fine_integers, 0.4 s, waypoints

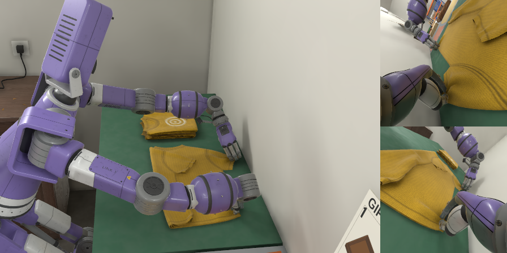R 654 -156 14, 15 5 -99, -5 100 4, 3, tips 17 43 120, 20 59 123, 4 62 124, -12 62 122. L 717 170 15, 42 -8 -90, 3 100 -7, 6, tips 16 -42 120, 21 -61 123, 4 -64 124, -12 -64 122. Base. Camera 304 -1241 985, 14 86 -50, 99 -14 4
65377,-15599,1437,-696,29869,671,268,1658,4285,12002,2031,5899,12325,397,6205,12365,-1217,6154,12177,71704,17043,1501,173,27044,-1062,586,1615,-4156,12000,2079,-6069,12325,392,-6415,12359,-1219,-6404,12169,0,0,0

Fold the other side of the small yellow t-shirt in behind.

65425,-15316,1453,-688,29870,665,54,1659,4641,11905,2030,5503,12232,398,5888,12331,-1217,5830,12179,71749,16882,1461,179,27044,-1050,33,1604,-4607,11926,2083,-5559,12265,392,-5933,12356,-1219,-6007,12169,-16,-1,0
